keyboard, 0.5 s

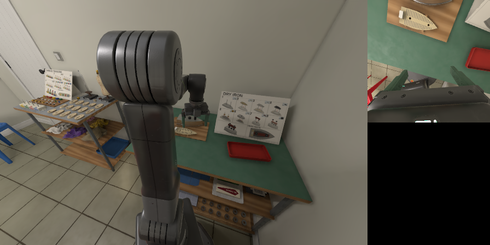R 59 402 526, 0 100 0, 99 0 11, 110. Camera 603, 0 60 80, 100 0 0

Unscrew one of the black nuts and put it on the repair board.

> a19 w86 e56
